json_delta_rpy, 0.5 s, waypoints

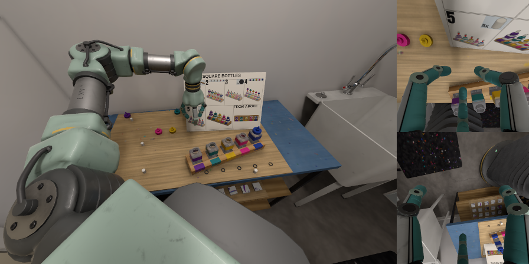R 334 -420 278, 0 0 -100, 0 100 0, 142, tips 0 -82 147, 71 41 147, -71 41 147. L 482 314 147, 0 -1 -100, 94 -33 0, 51, tips 0 33 146, 29 -17 146, -29 -16 146. Base. Head 32 47. Camera 92 42 559, 57 37 -73, 54 -84 0

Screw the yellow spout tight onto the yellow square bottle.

{"right": {"position": {"x": -0.1, "y": 0.8, "z": 0.3}}, "left": {"position": {"x": -38.4, "y": 128.0, "z": -81.1}, "rotation": {"roll": 0.1, "pitch": 0.3, "yaw": 40.1}, "thumb": {"thumb_x": 0.0, "thumb_y": 0.1, "thumb_z": 0.0}, "index": {"index_x": -0.2, "index_y": -0.4, "index_z": -0.1}, "middle": {"middle_x": -0.4, "middle_y": 0.6, "middle_z": -0.1}}, "base": {"forward": 0.0, "left": 0.1, "turn_left": 0.0}}
